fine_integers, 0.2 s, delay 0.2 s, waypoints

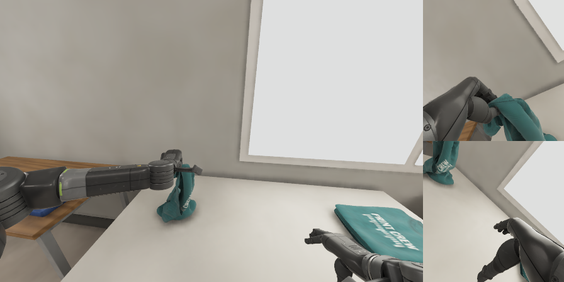R 373 -245 1019, 18 4 -98, 97 17 18, 96, tips 15 -12 123, 21 106 124, 4 106 125, -13 107 122, -28 104 102. L 620 228 1133, 58 12 -80, -79 -17 -59, 4, tips 16 -34 125, 22 -53 127, 3 -52 126, -13 -47 122, -28 -49 109. Base. Head 8 20. Camera 92 12 1464, 92 13 -36, 14 -99 0
37345,-24536,101903,19424,23159,2182,9600,1495,-1205,12306,2111,10566,12424,395,10633,12532,-1254,10669,12162,-2815,10436,10223,62031,22753,113337,-20153,16372,-5411,358,1574,-3393,12536,2205,-5346,12657,253,-5158,12627,-1268,-4683,12187,-2756,-4895,10901,0,0,0,1371,3515

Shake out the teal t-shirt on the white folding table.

37357,-24504,101894,19426,23160,2188,9600,1492,-1200,12307,2112,10562,12425,393,10631,12533,-1256,10666,12164,-2816,10434,10224,58037,18122,106748,-20678,16778,-4931,0,1907,-7251,10679,1891,-3111,11702,490,-3965,11959,-1265,-4744,12179,-2705,-4904,10870,-23,22,1,1371,3517
